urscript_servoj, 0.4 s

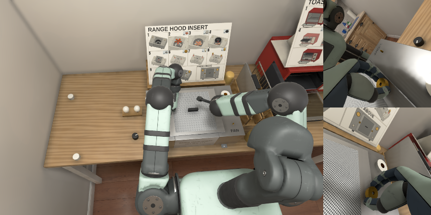R joints 144 -7 37 118 53 -11 58, 466 -124 143, 0 0 -100, 72 -70 0, 23, tips 12 20 105, 20 55 105, 6 56 105, -9 36 47. L joints 124 -7 5 71 -43 -90 -138, 464 119 145, -1 0 -100, 99 -16 -1, 21, tips 17 -25 105, 20 -57 105, 6 -60 105, -9 -36 47. Torso joints 741. Base. Camera 23 198 975, 48 -5 -87, -8 -100 1
servoj([2.5167, -0.1270, 0.6517, 2.0527, 0.9280, -0.1925, 1.0179]) # right
rq_move(181) # right
set_thumb([0.012, 0.020, 0.105]) # right
set_index([0.020, 0.055, 0.105]) # right
set_middle([0.006, 0.056, 0.105]) # right
set_ring([-0.009, 0.036, 0.047]) # right
servoj([2.1699, -0.1265, 0.0790, 1.2382, -0.7484, -1.5793, -2.4079]) # left
rq_move(188) # left
set_thumb([0.017, -0.025, 0.105]) # left
set_index([0.020, -0.057, 0.105]) # left
set_middle([0.006, -0.060, 0.105]) # left
set_ring([-0.009, -0.036, 0.047]) # left
set_torso([0.741])
set_base([0.000, 0.000, 0.0000])

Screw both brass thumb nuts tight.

servoj([2.5592, 0.0718, 0.5838, 2.2196, 0.7073, 0.1560, 0.4711]) # right
rq_move(143) # right
set_thumb([0.013, 0.015, 0.105]) # right
set_index([0.020, 0.062, 0.106]) # right
set_middle([0.006, 0.063, 0.105]) # right
set_ring([-0.009, 0.035, 0.053]) # right
servoj([2.1899, 0.0852, 0.2231, 1.3508, -0.5364, -1.4123, -2.1075]) # left
rq_move(138) # left
set_thumb([0.013, -0.015, 0.104]) # left
set_index([0.020, -0.063, 0.105]) # left
set_middle([0.006, -0.066, 0.105]) # left
set_ring([-0.009, -0.035, 0.054]) # left
set_torso([0.742])
set_base([0.000, 0.000, -0.0001])
